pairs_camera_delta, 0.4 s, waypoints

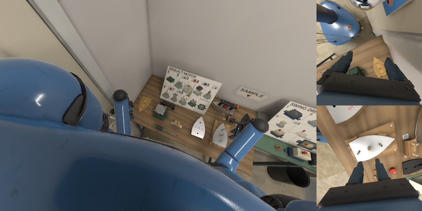R 507 202 761, 0 45 89, 56 -74 38, 36. L -208 49 813, 1 45 89, -47 -79 40, 94. Base. Camera 903, 0 -46 -89

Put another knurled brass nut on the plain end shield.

R: position x=+89 y=+54 z=+7 rotation rx=-0.3 ry=-2.5 rz=-6.1 | L: position x=+0 y=+0 z=+0 | base forward=+0 left=+0 turn_left=+0.0
